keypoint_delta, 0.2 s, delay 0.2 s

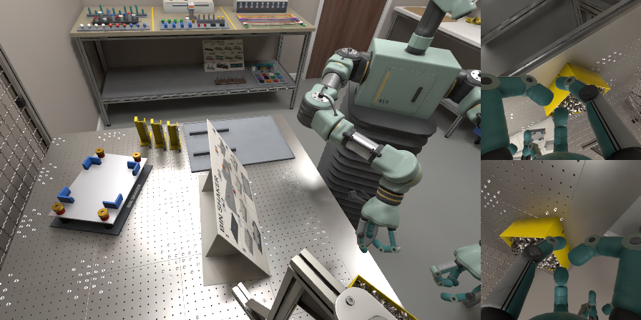R 382 656 362, -17 90 -41, 98 17 -4, 9, tips 0 0 147, 16 9 108, -16 10 108. L 542 655 244, -34 90 -29, 35 -17 -92, 9, tips 0 0 146, 16 -10 108, -16 -10 108. Base. Camera 767, 4 69 72, 100 -6 0

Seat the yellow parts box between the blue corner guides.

R499500500496499501505501500t500500500i500500500m500500500 L499500501502499495499500503t500500500i500500500m500500500 B565530467
